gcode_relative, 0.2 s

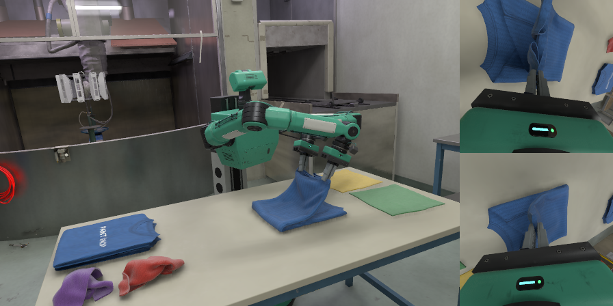R 621 -108 965, -20 -41 -89, -29 -84 46, 6. L 470 -59 965, 12 -48 -87, -29 -85 43, 4. Base. Camera 1289 -1138 1383, -75 61 -23, 64 76 -7

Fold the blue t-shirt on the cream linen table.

T1 G91 G1 X3.1 Y12.5 Z-20.5 A-4.5 B1.7 C0.3 S4.1
T2 G91 G1 X2.3 Y12.6 Z-19.9 A-4.9 B1.7 C0.2 S3.0
